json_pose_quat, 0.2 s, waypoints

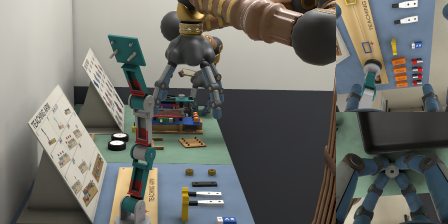R 411 -578 21, 15 -1 -99, -73 -67 -11, 23, tips 0 -21 179, 22 0 179, 0 22 179, -22 0 179. L 480 332 287, 0 0 -100, -78 -63 0, 195, tips 0 110 179, 110 0 179, 0 -110 179, -110 0 179. Base. Camera 506 1751 652, 2 -96 -27, -100 -2 2
{"right": {"position": [0.411, -0.578, 0.021], "rotation": [0.027, -0.912, 0.404, -0.070], "gripper": 0.023, "thumb": [0.000, -0.021, 0.179], "index": [0.022, 0.000, 0.179], "middle": [0.000, 0.022, 0.179], "ring": [-0.022, 0.000, 0.179]}, "left": {"position": [0.480, 0.332, 0.287], "rotation": [0.001, 0.902, -0.432, 0.001], "gripper": 0.195, "thumb": [0.000, 0.110, 0.179], "index": [0.110, 0.000, 0.179], "middle": [0.000, -0.110, 0.179], "ring": [-0.110, 0.000, 0.179]}, "base": [0.000, 0.000, 0.000]}

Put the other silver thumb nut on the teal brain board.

{"right": {"position": [0.410, -0.578, 0.022], "gripper": 0.006, "thumb": [0.000, -0.017, 0.179], "index": [0.016, 0.000, 0.179], "middle": [0.000, 0.018, 0.179], "ring": [-0.018, 0.000, 0.179]}, "left": {"position": [0.479, 0.333, 0.287], "rotation": [0.002, 0.902, -0.432, 0.003]}}
